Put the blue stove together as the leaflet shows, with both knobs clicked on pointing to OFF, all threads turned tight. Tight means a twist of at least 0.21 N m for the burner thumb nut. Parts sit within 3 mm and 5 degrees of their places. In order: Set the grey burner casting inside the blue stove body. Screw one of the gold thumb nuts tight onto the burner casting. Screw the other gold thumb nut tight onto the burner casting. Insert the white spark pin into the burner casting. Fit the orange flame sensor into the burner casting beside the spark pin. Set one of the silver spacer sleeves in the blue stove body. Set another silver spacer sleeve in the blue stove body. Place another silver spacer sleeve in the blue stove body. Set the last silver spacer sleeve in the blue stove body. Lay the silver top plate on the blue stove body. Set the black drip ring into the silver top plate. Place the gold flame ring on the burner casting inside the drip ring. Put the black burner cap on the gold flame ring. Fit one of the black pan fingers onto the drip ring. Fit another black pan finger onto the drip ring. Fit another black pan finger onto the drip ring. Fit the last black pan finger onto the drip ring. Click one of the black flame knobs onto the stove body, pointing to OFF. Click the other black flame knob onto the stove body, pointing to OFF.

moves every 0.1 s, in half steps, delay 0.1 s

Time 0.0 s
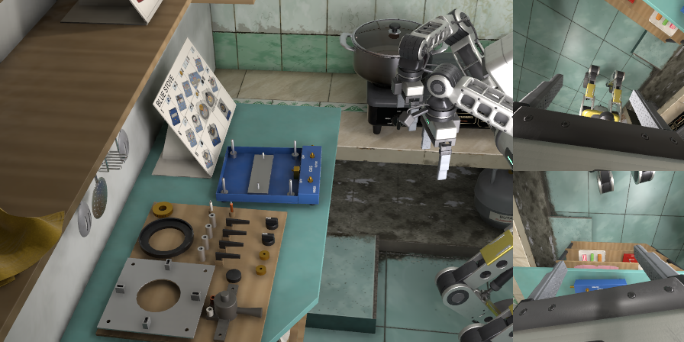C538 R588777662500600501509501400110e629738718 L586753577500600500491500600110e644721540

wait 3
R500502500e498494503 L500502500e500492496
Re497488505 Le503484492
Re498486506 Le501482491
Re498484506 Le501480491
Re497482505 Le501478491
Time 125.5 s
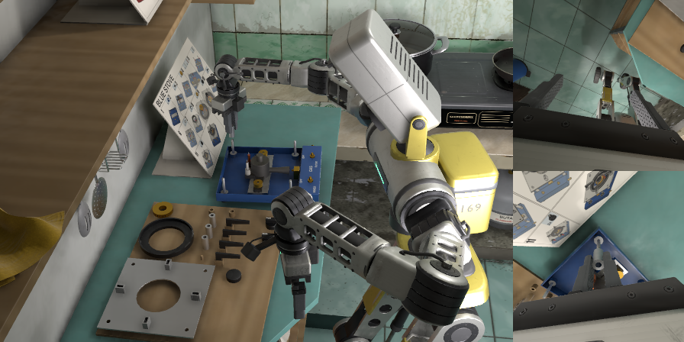C538 R463807700500600500560500580016e531750676 L500759484500600500490500600110e552707434

R500500500500498500500
R500500500
hold
hold
R498506499
R501512498
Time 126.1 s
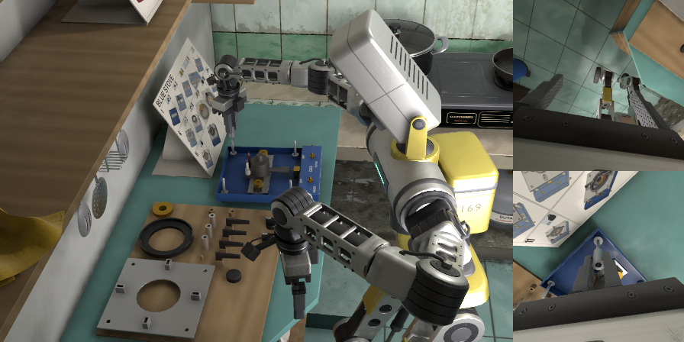C538 R463807700500600500560500580016e531751676 L500759484500600500490500600110e552707434

R501512498
R500510500
R500508500
R500508500
R500512500
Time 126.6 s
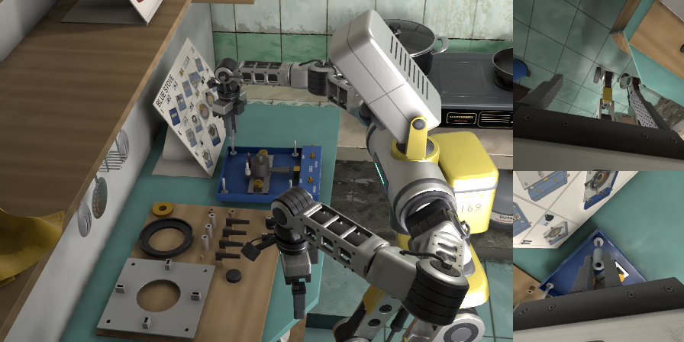C538 R463810700500600500560500580016e531751676 L500759484500600500490500600110e552707434

R500516500
R500522500
R500528500
R500532500
R500532500
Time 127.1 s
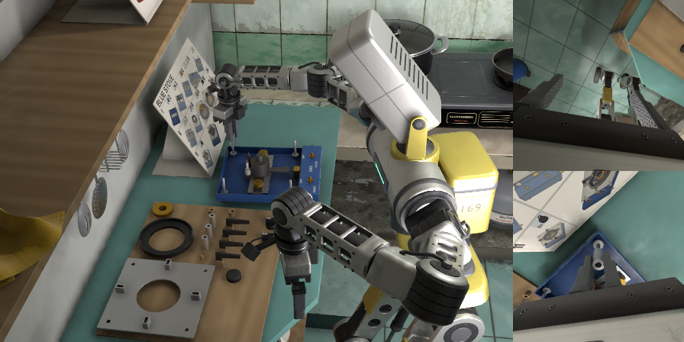C538 R463815700500600500560500580016e530753675 L500759484500600500490500600110e552707434

R500530500
R500524500
R501518498
R500512500
hold
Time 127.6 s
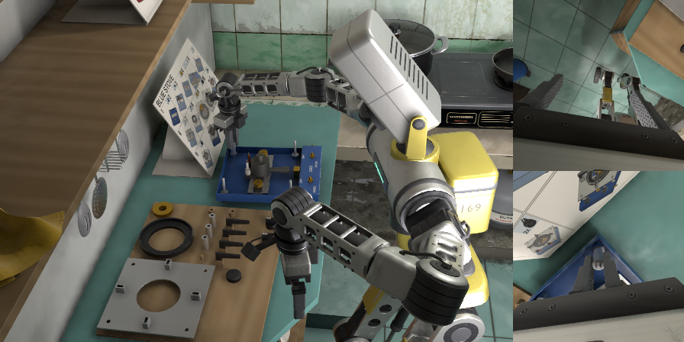C538 R463823700500600500560500580016e529756674 L500759484500600500490500600110e552707434

R500502500
hold
hold
R500500500500500500511
hold
hold
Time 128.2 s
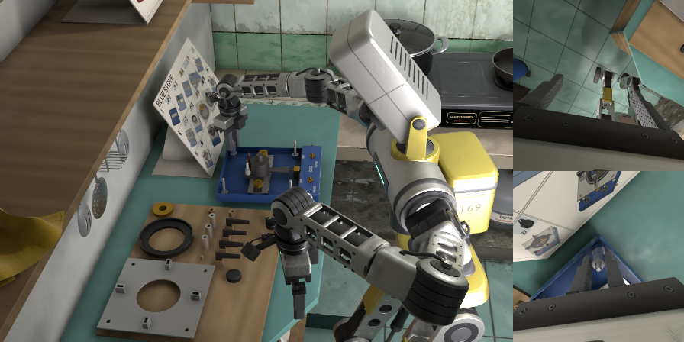C538 R463823700500600500560500580027e529756674 L500759484500600500490500600110e552707434

hold
R502492501
R502476501
R500454493
R496436481
R492436457500502500505
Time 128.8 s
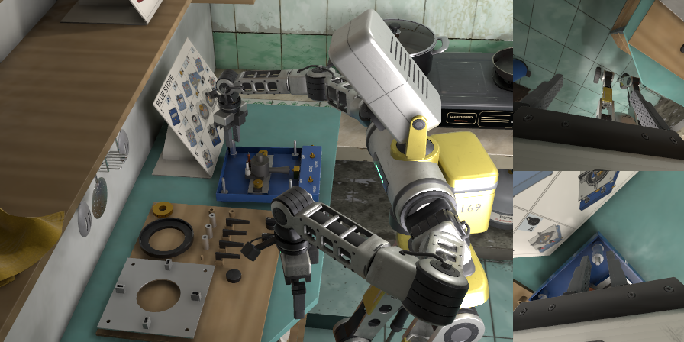C538 R463816699500600500560500580027e531753676 L500759484500600500490500600110e552707434

R487452426
R484472405
R482488397498502499500
R481498396
R481500396500502500500
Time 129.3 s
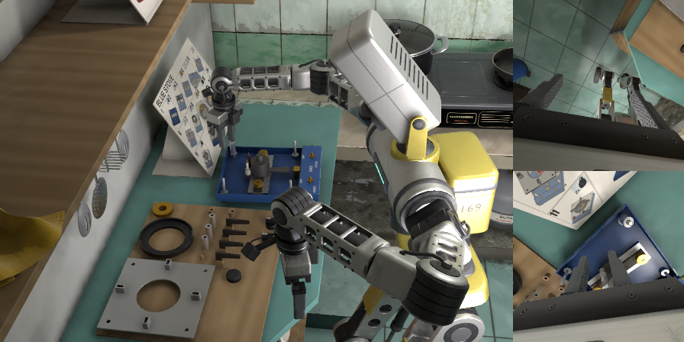C538 R459807676500600500561500579032e530752676 L500759484500600500490500600110e552707434

R482500394500502500500
R483500395
R482500394498502499500
R481500396
R482500397499502502500e456510468
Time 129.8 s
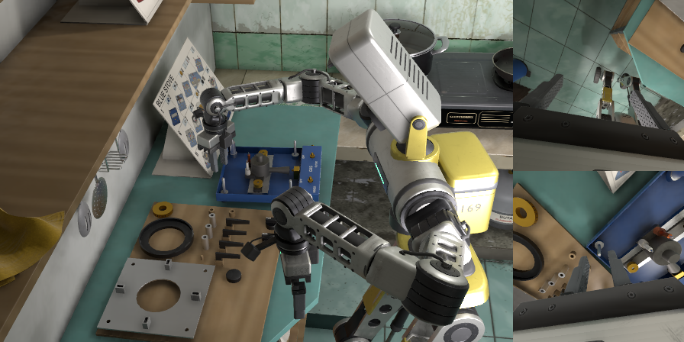C538 R454807650500600500562500578032e523756671 L500759484500600500490500600110e552707434

R483500395
R483500395500502500500
R481502396
R481506396
R482514397500502500500
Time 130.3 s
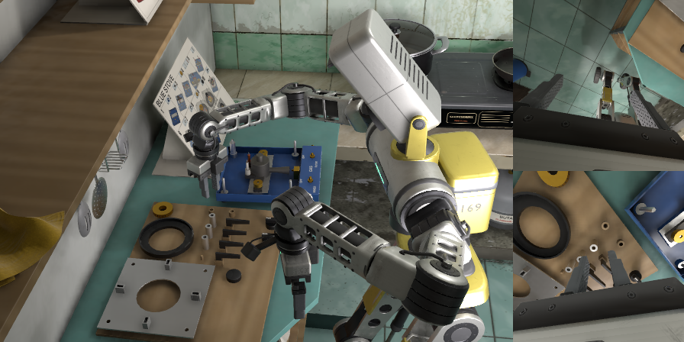C538 R449807622500600500563500577032e510760659 L500759484500600500490500600110e552707434

R485528408
R486542428499502502500
R492548452
R496542476
R500528493
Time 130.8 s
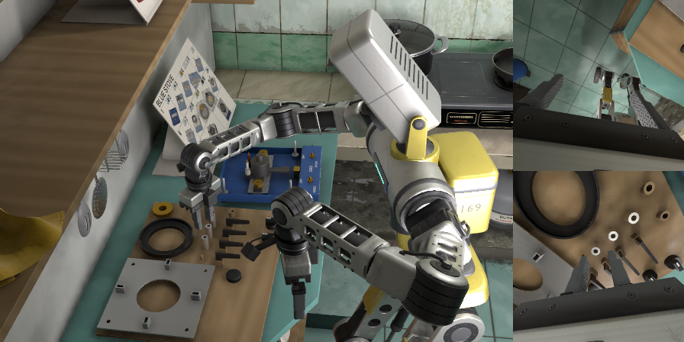C538 R445815600500600500565500576032e501765645 L500759484500600500490500600110e552707434

R500512500
hold
hold
R500500500
R500508500
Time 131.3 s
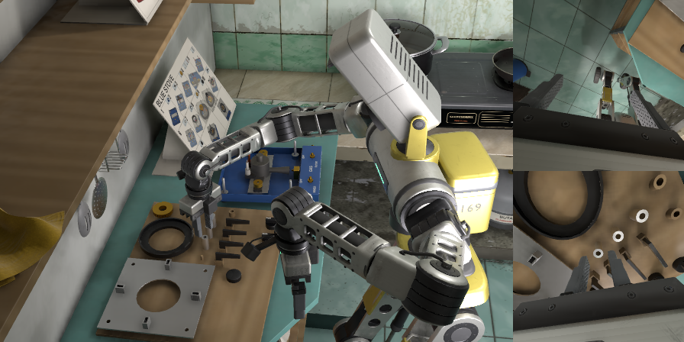C538 R445819599500600500565500576032e501767644 L500759484500600500490500600110e552707434

R501522498
R499532497
R498538499
R500534500500502500500
R500524500
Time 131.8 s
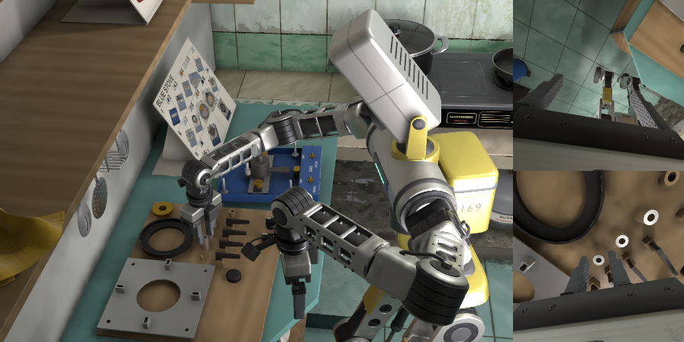C538 R445826599500600500565500576032e502769643 L500759484500600500490500600110e552707434

R500514500
R500506500
hold
R500500500500500500480
hold
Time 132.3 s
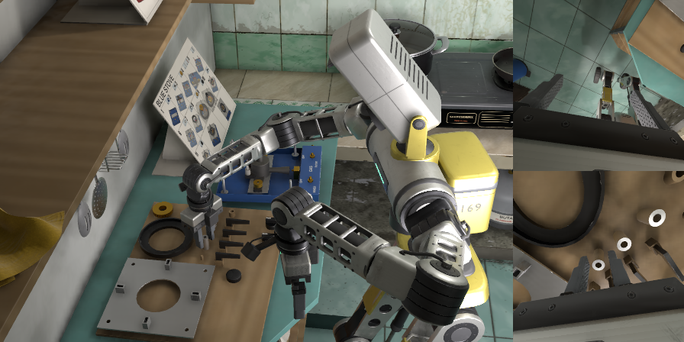C538 R445829599500600500565500576032e502771643 L500759484500600500490500600110e552707434

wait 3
R500500500500500500494
hold
hold
R500482500
R500464500
R500442504
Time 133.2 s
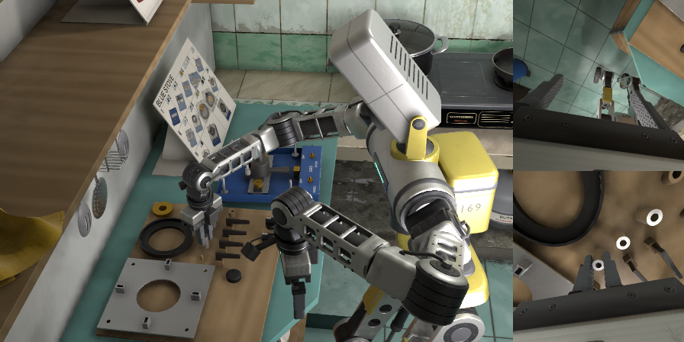C538 R445826599500600500565500576016e502770643 L500759484500600500490500600110e552707434

R503430514498498499500
R508424536
R515430559501496498500
R520448581
R521470594500498500500
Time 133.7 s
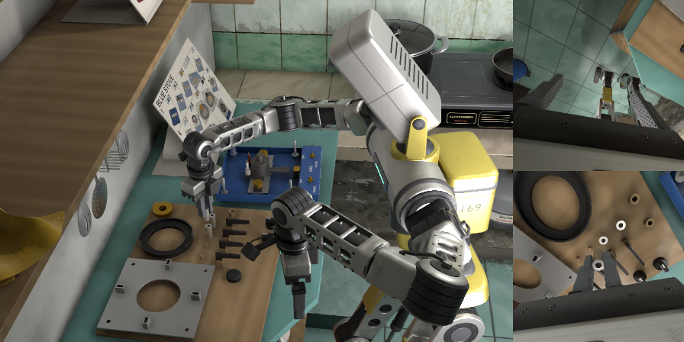C538 R447808608500600500564500577016e504763650 L500759484500600500490500600110e552707434

R523488599500498500500
R524496600500496500500
R523500599500496500500
R521500598
R520502588501498498500
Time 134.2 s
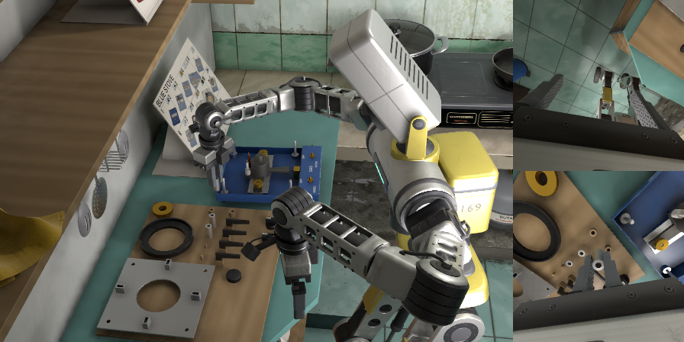C538 R454806638500600499562501579016e520757669 L500759484500600500490500600110e552707434

R518502577
R513508555500498500500
R508512533
R505510515502498501500
hold
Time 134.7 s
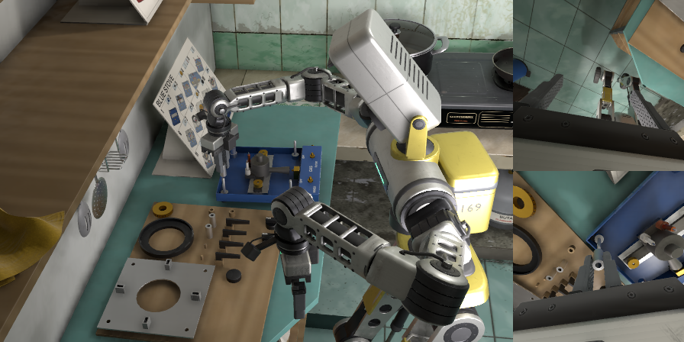C538 R457807651500600499560500580016e526754673 L500759484500600500490500600110e552707434

hold
hold
R497506501498500499500
R496512502
R497514501
R498510499
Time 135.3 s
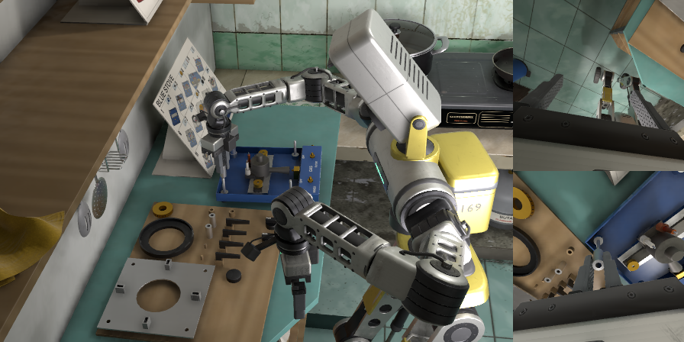C538 R457809651500600499560501580016e526755673 L500759484500600500490500600110e552707434

R500508500
R500510500
R500512500
R500516500
R500522500
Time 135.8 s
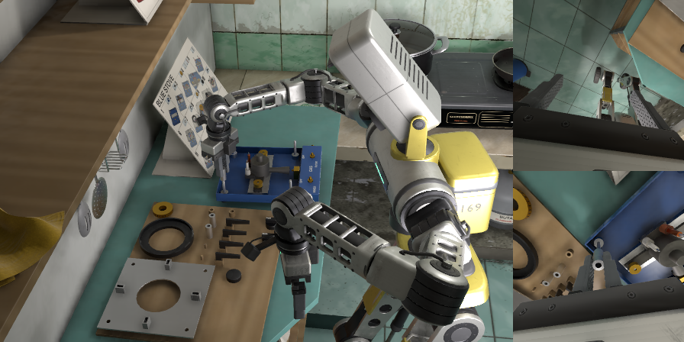C538 R457812651500600499560500580016e526756673 L500759484500600500490500600110e552707434

R500528500
R500530500
R500532500
R500530500
R500526500
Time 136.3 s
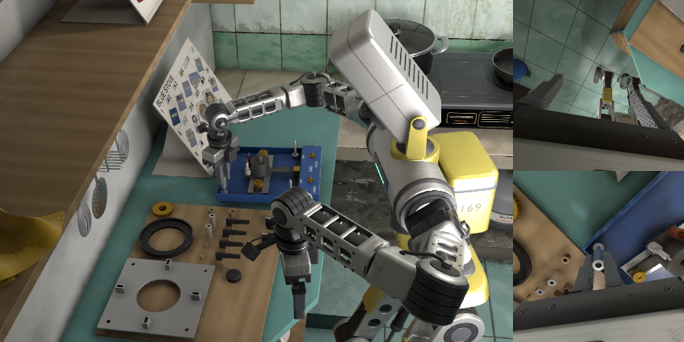C538 R457819651500600499560501580016e526758672 L500759484500600500490500600110e552707434

R500518500
R500510500
R500504500
R500502500
hold
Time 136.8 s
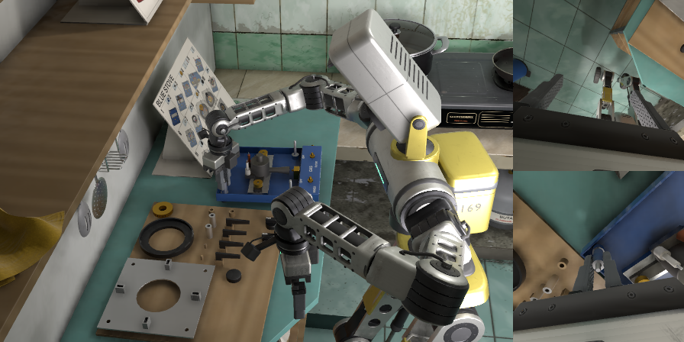C538 R457824651500600499560500580016e526759672 L500759484500600500490500600110e552707434

hold
R500502500500500500511
hold
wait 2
R500490500
R500476500
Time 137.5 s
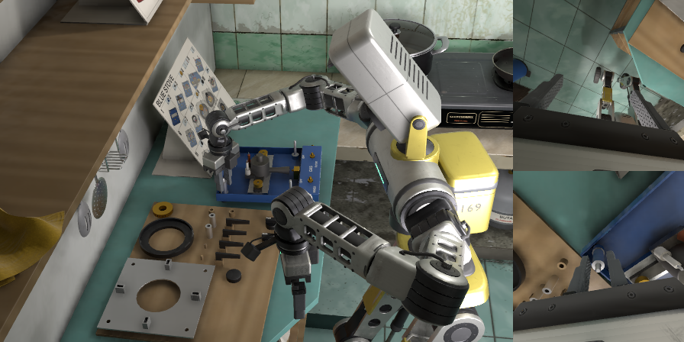C538 R457824651500600499560500580027e526759672 L500759484500600500490500600110e552707434

R499458494
R496442483
R491444461500502500505
R483460430500504500500
R479478409501504498500
